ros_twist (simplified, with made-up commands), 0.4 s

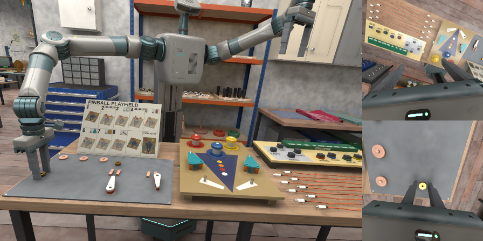R 366 -747 14, 0 0 -100, 87 -50 0, 37. L 631 229 533, 0 0 -100, 0 -100 0, 128. Base. Camera 1130 -598 452, -82 48 -30, 48 87 7

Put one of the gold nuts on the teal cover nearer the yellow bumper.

right_twist: {linear: {x: -0.001, y: 0.000, z: 0.026}, angular: {x: 0.00, y: 0.01, z: 0.04}}
right_gripper: {position: 0.000}
left_twist: {linear: {x: 0.000, y: 0.000, z: 0.000}, angular: {x: 0.00, y: 0.00, z: 0.00}}
left_gripper: {position: 0.128}
cmd_vel: {linear: {x: 0.000, y: 0.000}, angular: {z: 0.000}}
